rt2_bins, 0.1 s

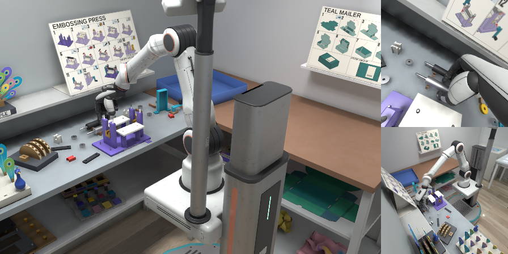R 657 -6 34, -8 14 -99, 100 -1 -8, 18, tips 21 39 177, 22 94 178, 9 62 106, -14 57 94, -31 56 85. Base. Camera -752 971 889, 60 -66 -46, -73 -68 2

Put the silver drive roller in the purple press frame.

0 128 128 128 128 128 128 221 128 128 128 128 128 128 128 128 128 128 128 128 128 128 128 128 128 128
